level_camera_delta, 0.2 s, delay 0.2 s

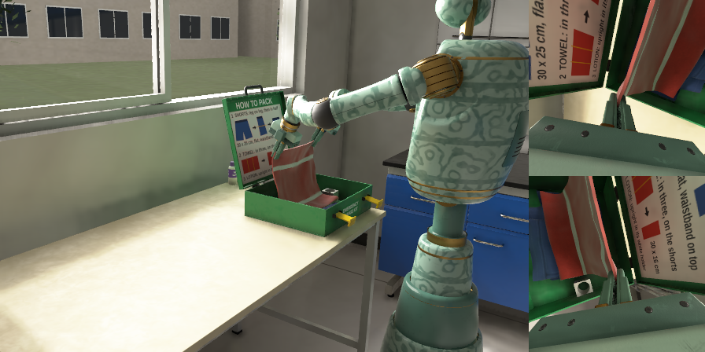R 211 428 2071, -48 88 -1, -75 -41 52, 3. L 54 432 1853, -33 90 27, 75 42 -51, 3. Base. Camera 684, 1 27 96, 100 -3 0

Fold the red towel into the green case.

R477528518500500501497 L476526518500500500497 B500500500
